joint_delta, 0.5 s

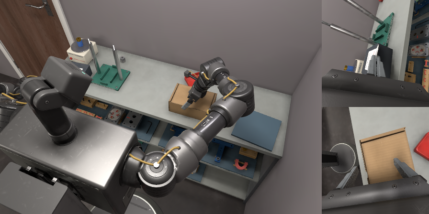R joints 91 27 -111 73 -53 25 51, 612 -177 102, -5 43 -90, 100 2 -4, 102. L joints 43 76 -93 83 29 27 0, 535 504 85, 79 -54 -29, -37 -4 -93, 0. Torso joints 738. Base. Camera -173 -398 1123, 54 26 -80, 38 -92 -4

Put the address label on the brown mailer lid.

R532485457328480656383430 L539585523656424437468499 B500500500
